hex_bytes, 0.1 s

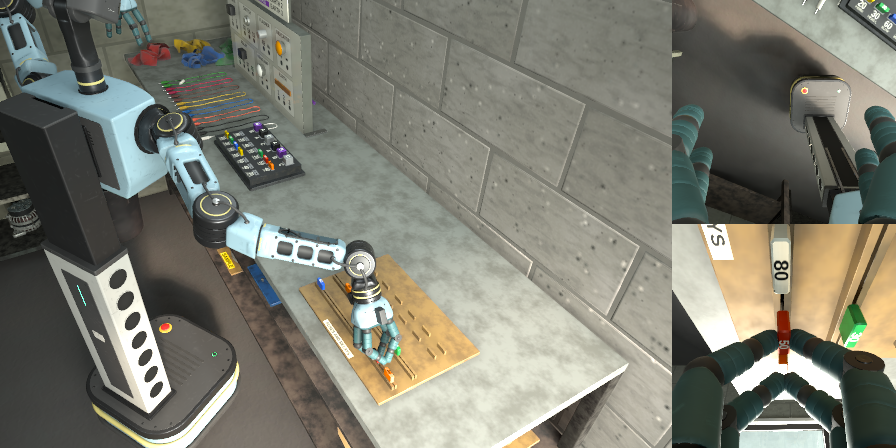R 105 921 700, 23 89 -39, 87 -1 49, 2, tips 19 -9 130, 19 9 131, -19 5 130, -19 -5 130. L -633 566 1623, 0 100 0, 86 0 -51, 112, tips 19 66 131, 19 -66 131, -19 -66 131, -19 66 131. Base. Camera 1828, 1 63 78, 100 -1 0

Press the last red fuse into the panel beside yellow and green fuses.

7C880178E800800800FEB800800800800800800800800800800800800800800800800800800000800800800800800800800800800800800800800800800
